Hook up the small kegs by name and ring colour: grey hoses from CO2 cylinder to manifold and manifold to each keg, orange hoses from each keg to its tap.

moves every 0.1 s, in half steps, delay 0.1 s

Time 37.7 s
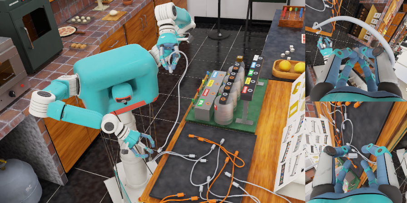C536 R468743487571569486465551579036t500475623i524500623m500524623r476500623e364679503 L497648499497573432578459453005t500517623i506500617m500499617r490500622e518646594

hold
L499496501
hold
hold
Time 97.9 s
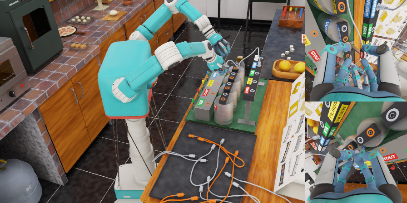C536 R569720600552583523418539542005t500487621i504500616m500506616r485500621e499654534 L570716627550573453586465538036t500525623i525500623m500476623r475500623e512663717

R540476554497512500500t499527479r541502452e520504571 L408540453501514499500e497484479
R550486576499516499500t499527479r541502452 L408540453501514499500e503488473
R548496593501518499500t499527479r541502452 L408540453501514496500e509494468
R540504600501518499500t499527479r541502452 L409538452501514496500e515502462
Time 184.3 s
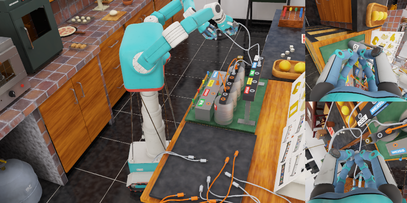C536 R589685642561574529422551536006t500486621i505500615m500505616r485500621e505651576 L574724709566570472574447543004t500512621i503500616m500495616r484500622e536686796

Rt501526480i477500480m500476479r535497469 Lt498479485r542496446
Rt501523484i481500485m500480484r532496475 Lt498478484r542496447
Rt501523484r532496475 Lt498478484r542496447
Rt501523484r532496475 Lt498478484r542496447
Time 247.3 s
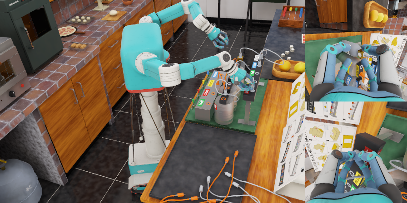C536 R596729567565574481463553576002t500491621i502500617m500506618r483500624e498684544 L586727690568572488568444548036t500525623i525500623m500475623r475500623e540687768

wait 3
Rt500527477i472500470m500467468r544500457
Rt500512490i488500489m500483488r529500479
Rt500492500i512500503m500508502r504500496
Rt500485502i522500506m500519505r493500499
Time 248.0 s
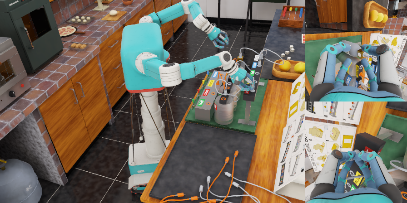C536 R597729567564574481462552576002t500491621i502500617m500506618r482500624e498684545 L587727690568572488568444548036t500525623i525500623m500475623r475500623e540687768

R497492500t500483503i521500506r492500499
Rt500485503r492500500
Rt500495501
Rt500501500r495500501
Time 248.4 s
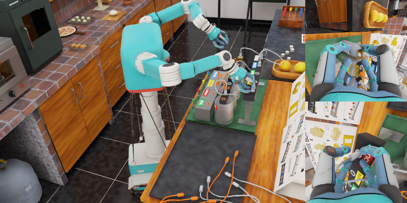C536 R597728567565574481463553576034t500474623i522500622m500522622r477500622e498684545 L586727690568572488568444548036t500525623i525500623m500475623r475500623e540687768

Rm500504502
R497498503m500505502
R499496501t500501500
R499494501m500506502
R489486503 L498500506501500501500
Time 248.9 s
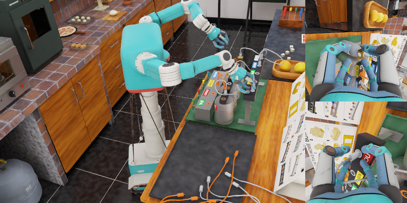C536 R597728567565574481463552577034t500475623i524500623m500523623r474500623e498684545 L586727690568572488568444548036t500525623i525500623m500475623r475500623e540687768

R474472509m500506501r498500500 L494504513506502502500
R456452514m500502500r499500501 L490508520509502505500
R439430518m500498499 L487512526510502506500
R429418520r501500500 L486514531513504509500
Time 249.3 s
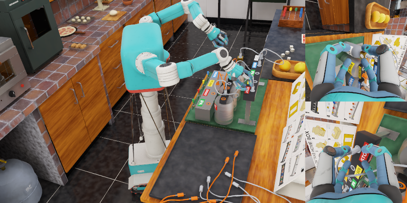C536 R590720569565574481462553576039t500475623i524500623m500528624r473500623e492682543 L585729693566575490570444545036t500525623i525500623m500475623r475500623e539687771

R425414522500498500500r502500499 L486516533516504509500
R433428534495490503500 L487518536516504509500
R448454553486476506500r502500500 L484520539516504512500
R470484570479464508500 L486522543518506513500
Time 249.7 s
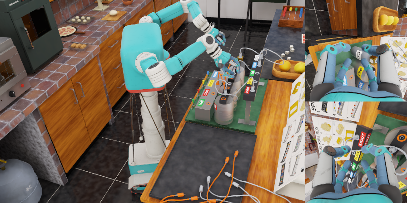C536 R575704576565574482458554572037t500475623i524500623m500525623r474500623e485680542 L582733701560580497575445536036t500525623i525500623m500475623r475500623e538687775

R488508577475456510500 L486522543518506513500
R498520578474452511500 L484522542518506513500
R498522578475450510500e541486517 L484520542518506513500
R498522578475450507500e539484519 L484520542516506515500
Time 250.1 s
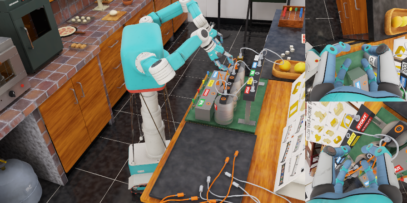C536 R572707593564576490433561542037t500475623i524500623m500525623r475500623e493677545 L579739710552585506582448525036t500525623i525500623m500475623r475500623e537687779

R498522578475450504500e542486522 L484522542515506513500
R499524579475450504500 L484522542515506513500
R499522579476450503500 L484522542516506515500
R496522580476450503500 L484522542516506515500
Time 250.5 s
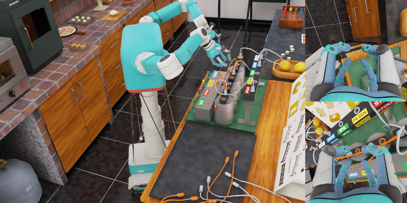C536 R572712611563578499422563502037t500475623i524500623m500525623r475500623e503675551 L576744720543589514588455515036t500525623i525500623m500475623r475500623e535688784

R496522580475450502500 L484520542516506515500
R498522578476450500500e550492537 L484520542514506515500
R498522578477450499500e548492540 L484520539514506515500
R498524578479450497500e549496541 L487518536512506513500
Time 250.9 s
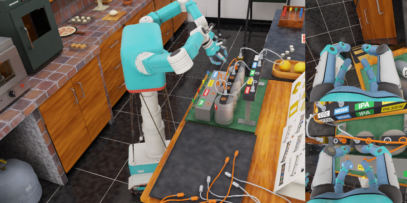C536 R572718629561579508429558461037t500475623i524500623m500525623r475500623e515673559 L572749729534592522593464506036t500525623i525500623m500475623r475500623e533690787

R498526578477450496500e549498544 L488516532511506512500
R497526575477450496500 L488514529509504511500
R499524571478454494500 L490512526508504509500e495498509
R497522561484460494500 L491510522506504508500
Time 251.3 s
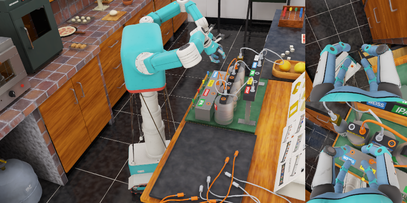C536 R572724646558580516452550428037t500475623i524500623m500525623r475500623e525673569 L570753737526592528596472500036t500525623i525500623m500475623r475500623e532690790

R497518546488470495500 L491506516505504507500
R499510528493480496500 L494504510503502505500
L496500504503500503500
R496498502
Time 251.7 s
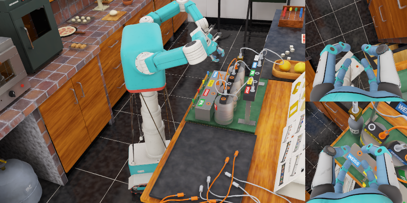C536 R572727655557579521470545416037t500475623i524500623m500525623r475500623e529674573 L568755740523593530597477497036t500525623i525500623m500475623r475500623e532690791

hold
R497496500
L500498500 B499500498
B496500492
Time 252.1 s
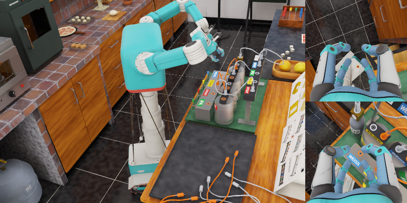C536 R572727655557579521470545416037t500475623i524500623m500525623r475500623e529674573 L568755740523592531597477497036t500525623i525500623m500475623r475500623e532690791

B492500483
B487500474
R494496498 B483499465
B479499456
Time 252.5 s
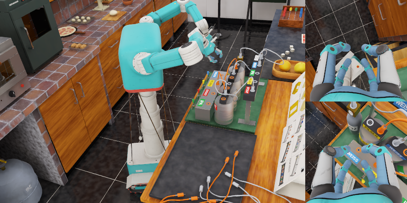C536 R567727651558579519466545417037t500475623i524500623m500525623r475500623e521674571 L567755736524592530597477493036t500525623i525500623m500475623r475500623e533690788

L499496499 B476498446
B472497436
L499496499 B469496425
R496496499 L499498499 B467496413
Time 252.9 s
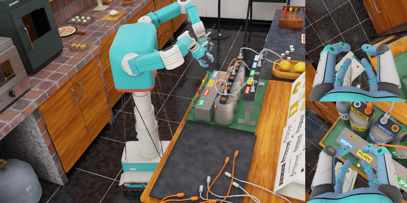C536 R553728640560579513457545422037t500475623i524500623m500525623r475500623e498674566 L562755725527592527596477482036t500525623i525500623m500475623r475500623e534690780

L500498497 B464495403
B462495396
R497498500 B460493394
B458491394
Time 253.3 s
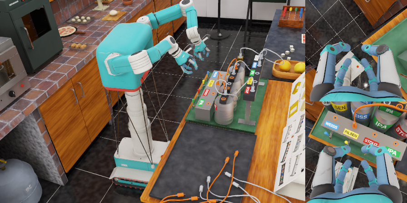C536 R523727623561579498440545433037t500475623i524500623m500525623r475500623e448674563 L552755703533592520589477461036t500525623i525500623m500475623r475500623e538690761

B458489393
R500496500499502501500 L499498499 B459487392
R501498499 B459486392
R500498500500500500500 B460484394
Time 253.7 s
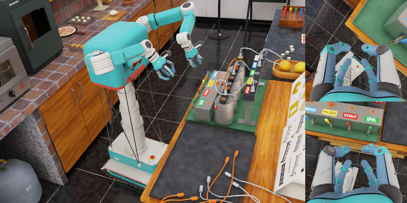C536 R494727613559579485428544447037t500475623i524500623m500525623r475500623e414674569 L539755685536592513579477443036t500525623i525500623m500475623r475500623e537690747

B463481399
R501498501 B466479403
B469478405
B473477411
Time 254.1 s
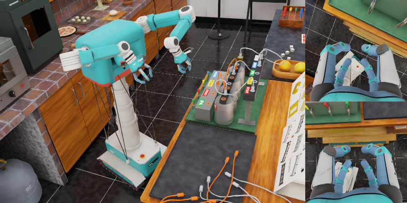C536 R459727609554579472417545467037t500475623i524500623m500525623r475500623e366674588 L519755669538592504563477426036t500525623i525500623m500475623r475500623e532690728

B477475418
B481474425
B485473431
L501498501 B488472440
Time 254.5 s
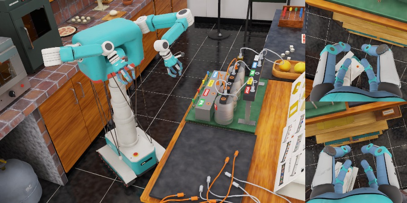C536 R439727611550579464413545478037t500475623i524500623m500525623r475500623e348674600 L507755661538592499552477418036t500525623i525500623m500475623r475500623e529690719

R503498500 B492471449
B496470458
B500469471
L501500499 B507467483
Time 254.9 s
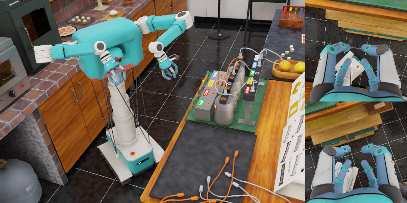C536 R425727611545579459411544488037t500475623i524500623m500525623r475500623e333674611 L499755653538592494543477413036t500525623i525500623m500475623r475500623e527690707

R503498500 B515467491
L501498499 B523466502
B530466499
L501498501 B537466493
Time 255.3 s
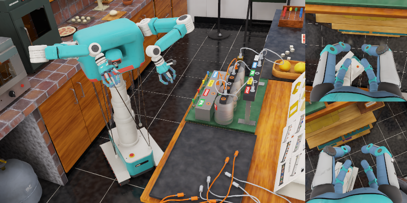C536 R420727602542579455411544496037t500475623i524500623m500525623r475500623e329674608 L497755638537592491535477409036t500525623i525500623m500475623r475500623e530690689

B543465487
B549465482
B556465476
B561464473
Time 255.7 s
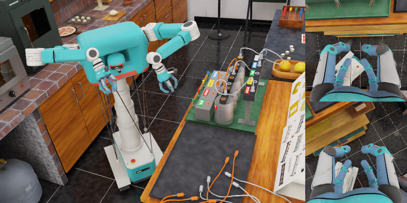C536 R417727586537579452410544504037t500475623i524500623m500525623r475500623e327674601 L497755615536592488527477407036t500525623i525500623m500475623r475500623e534690665

B565464469
R499500499 L499498499 B568463467
B571462465
B572462465
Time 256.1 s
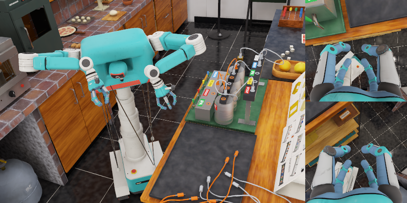C536 R407727555528579446412544519037t500475623i524500623m500525623r475500623e319674583 L490755570534592482510477403036t500525623i525500623m500475623r475500623e535690606

R499498499 B572461464
B572460465
B571459466
B569458468
